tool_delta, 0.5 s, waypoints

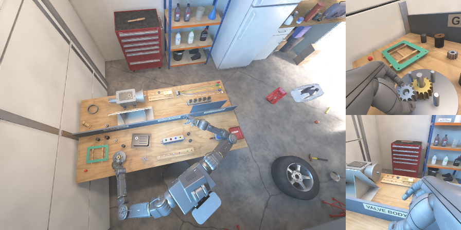R 153 1096 384, -63 78 -6, -9 0 100, 30, tips 13 10 104, 12 69 105, 5 36 62, -8 34 55, -18 33 50. L -487 1365 39, 3 91 42, 100 0 -7, 15, tips 13 -19 104, 12 -57 105, 6 -38 53, -8 -36 47, -18 -35 43. Base. Camera 1447, 4 93 37, 100 -4 0

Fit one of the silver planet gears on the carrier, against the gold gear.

R500500500500500500499t500500500i500499500m500500500r500500500l500500500 L494500512501500499485t502485497i502515495m500500501r500500500l500501501 B500500500
